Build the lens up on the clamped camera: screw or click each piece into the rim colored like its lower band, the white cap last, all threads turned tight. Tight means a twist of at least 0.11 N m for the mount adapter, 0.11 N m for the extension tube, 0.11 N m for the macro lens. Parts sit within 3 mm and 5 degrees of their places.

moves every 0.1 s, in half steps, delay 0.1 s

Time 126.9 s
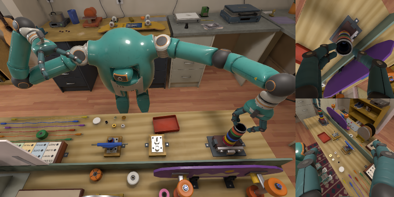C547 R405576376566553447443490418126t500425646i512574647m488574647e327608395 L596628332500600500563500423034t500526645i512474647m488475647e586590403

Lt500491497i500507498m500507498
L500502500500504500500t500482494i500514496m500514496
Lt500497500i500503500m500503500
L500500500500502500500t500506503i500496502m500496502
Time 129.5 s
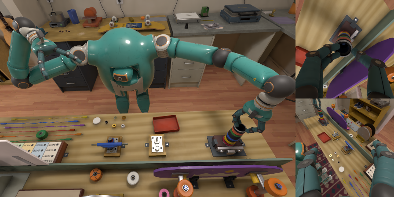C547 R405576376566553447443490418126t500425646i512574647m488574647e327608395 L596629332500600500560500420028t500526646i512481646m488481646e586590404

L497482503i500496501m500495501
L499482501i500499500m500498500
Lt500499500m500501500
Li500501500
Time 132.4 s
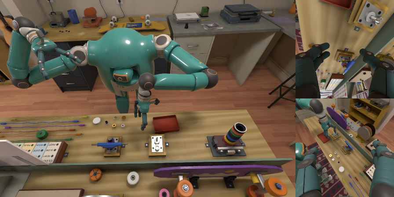C547 R405576376566553447443490418126t500425646i512574647m488574647e327608395 L479645352482597483531489406072t500545646i512456647m488455647e561603378

L384524535518500481500
L384524535512500483500
L384524535509500489500
L384524538503500494500
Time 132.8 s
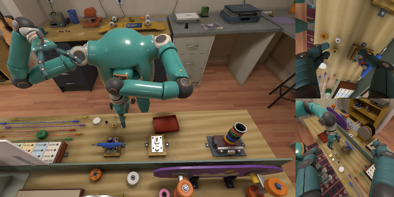C547 R405576376566553447443490418126t500425646i512574647m488574647e327608395 L454650360497600498529499404072t500545646i512456647m488455647e530604366

L386524536
L386526536
L387528535
L394530534
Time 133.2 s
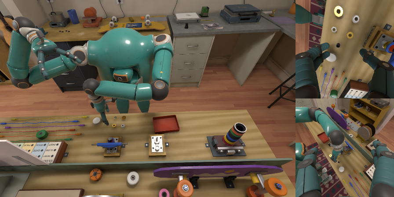C547 R405576376566553447443490418126t500425646i512574647m488574647e327608395 L429656368500600500529500404072t500545646i512456647m488455647e503605366

L414534529
L441532519
L470520509
hold
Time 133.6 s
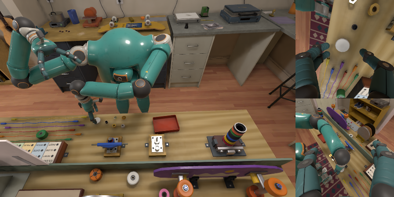C547 R405576376566553447443490418126t500425646i512574647m488574647e327608395 L410663374500600500529500404072t500545646i512456647m488455647e485607372

hold
hold
L500516500t500496500i500504500m500504500
L500532503t500495500i500505500m500505500
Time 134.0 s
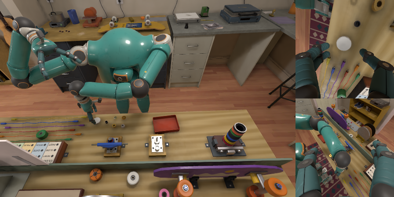C547 R405576376566553447443490418126t500425646i512574647m488574647e327608395 L409663374500600500529500404072t500545646i512456647m488455647e484607372

L500542503t500495500
L501542501t500495500i500505500m500505500
L501536499t500495500i500505500m500505500
L500526500t500495500i500505500m500505500
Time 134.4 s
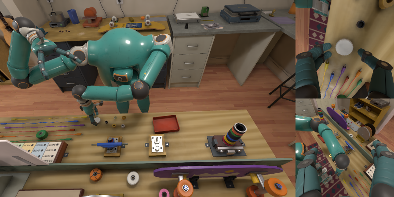C547 R405576376566553447443490418126t500425646i512574647m488574647e327608395 L409671375500600500529500404062t500540646i512461647m488460647e484612373

L500514500t500495500i500505500m500505500
L500504500500498500500t500495500i500505500m500505500
Lt500495500i500505500m500505500
L500500500500498500500t500495500i500506500m500505500
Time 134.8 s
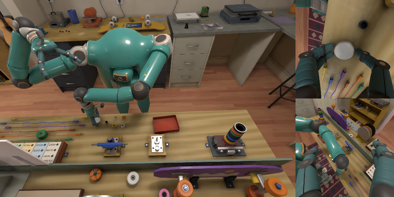C547 R405576376566553447443490418126t500425646i512574647m488574647e327608395 L409675374500600500529500404051t500534646i512467647m488466647e484613373

L500500500500496500500t500495500i500506500m500505500
Lt500498500i500506500m500505500
Li500502499m500501499
Lt500493498i500505498m500504499
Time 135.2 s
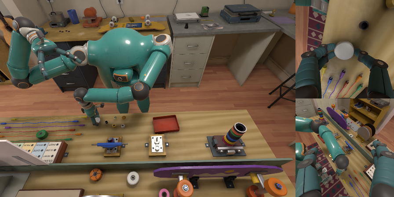C547 R405576376566553447443490418126t500425646i512574647m488574647e327608395 L409675374500600500531500405043t500531646i512471647m488470647e484614373

Lt500487497i500508498m500507498
Lt500485496i500510498m500510498
L501496499i500511498
L506472497t500486496i500512497m500511498
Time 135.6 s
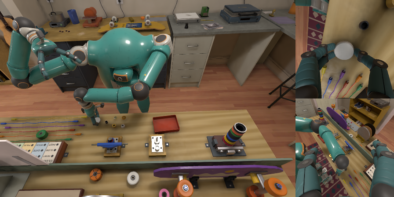C547 R405576376566553447443490418126t500425646i512574647m488574647e327608395 L409675374500600500531500405041t500529646i512471647m488471646e484614373

L517444492
L544426483
L569418471
L583418466500500503500
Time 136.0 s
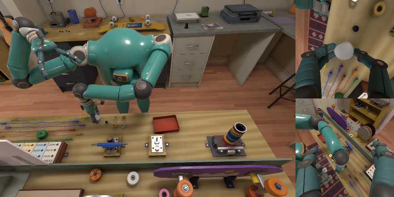C547 R405576376567553447443490418126t500425646i512574647m488574647e327608395 L414665373500600499531500405041t500529645i512471647m488471647e489608370

L587420464500500508500
L592424463497500514500
L594430463491500520500
L601436465485498525500e638498507
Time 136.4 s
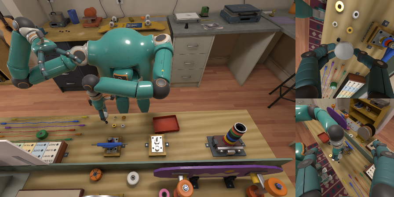C547 R405576376567553447443490418126t500425646i512574647m488574647e327608395 L433647365493600498531500405041t500529645i512471647m488471647e511601364

L607446465482498528500
L611458467479500528500
L616468468475500526500
L617476470473498518500
